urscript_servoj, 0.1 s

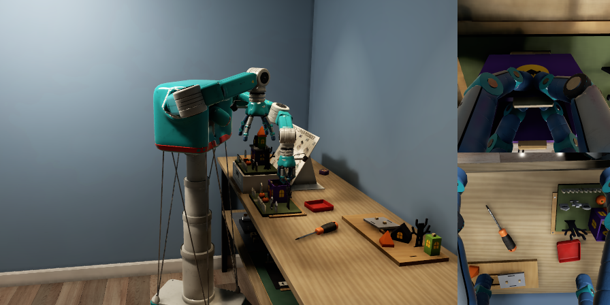R joints 72 76 -48 118 104 -102 -13, 382 -305 364, 0 1 -100, 30 95 1, 126, tips 0 -73 123, 72 0 123, 0 72 123, -72 0 123. L joints 71 16 -79 77 73 -79 -121, 441 3 94, 1 -2 -100, 96 -28 2, 4, tips 0 9 123, 10 0 122, 0 -8 123, -8 0 123. Torso joints 557. Base. Camera 780 -1768 658, -32 92 -23, 94 33 0
servoj([1.2603, 1.3320, -0.8432, 2.0592, 1.8174, -1.7853, -0.2205]) # right
rq_move(0) # right
set_thumb([0.000, -0.073, 0.123]) # right
set_index([0.072, 0.000, 0.123]) # right
set_middle([0.000, 0.072, 0.123]) # right
set_ring([-0.072, 0.000, 0.123]) # right
servoj([1.2464, 0.2772, -1.3704, 1.3386, 1.2720, -1.3762, -2.1183]) # left
rq_move(247) # left
set_thumb([0.000, 0.009, 0.123]) # left
set_index([0.010, 0.000, 0.122]) # left
set_middle([0.000, -0.008, 0.123]) # left
set_ring([-0.008, 0.000, 0.123]) # left
set_torso([0.557])
set_base([0.000, 0.000, 0.0000])

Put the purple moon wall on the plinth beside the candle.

servoj([1.2381, 0.2739, -1.3752, 1.3294, 1.2651, -1.3673, -2.1236]) # left
rq_move(255) # left
set_thumb([-0.001, -0.002, 0.116]) # left
set_index([-0.002, 0.003, 0.116]) # left
set_middle([-0.003, 0.004, 0.116]) # left
set_ring([0.008, 0.003, 0.114]) # left
set_base([0.000, 0.000, -0.0002])
